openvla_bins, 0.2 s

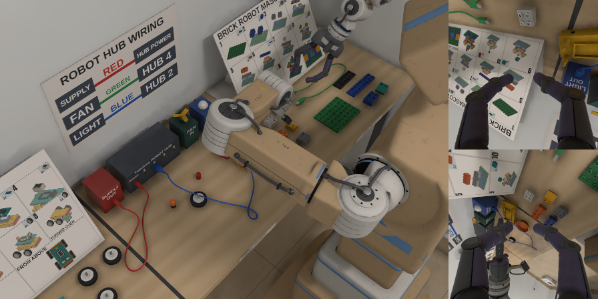R 229 -220 1388, -51 64 57, 83 54 14, 30, tips 0 -24 146, 0 23 146. L 104 -148 1403, -12 -11 99, -70 72 -1, 30, tips 0 23 146, 0 -23 146. Base. Camera 1152, -1 -62 -78

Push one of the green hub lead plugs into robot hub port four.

129 126 131 127 128 128 60 128 128 128 128 128 128 129 126 131 127 128 128 60 128 128 128 128 128 128 139 113 136
